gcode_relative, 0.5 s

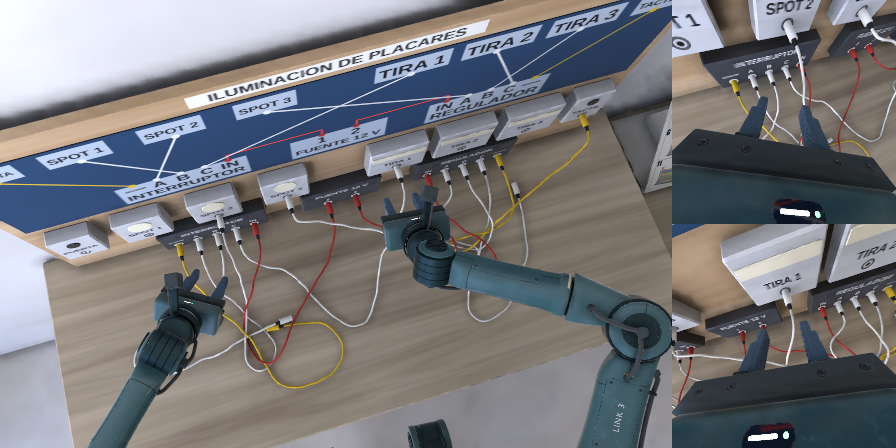R 630 -154 192, 71 -6 -70, -8 -100 0, 44. L 594 230 154, 61 -35 -72, -50 -86 -1, 44. Base. Camera 334 63 1269, 26 -8 -96, -27 -96 0

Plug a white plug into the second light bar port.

T1 G91 G1 X1.5 Y-113.8 Z-13.9 A0.1 B-0.2 C-1.1 S43.5
T2 G91 G1 X-36.6 Y-42.7 Z-0.8 A-0.3 B0.0 C-17.7 S44.4
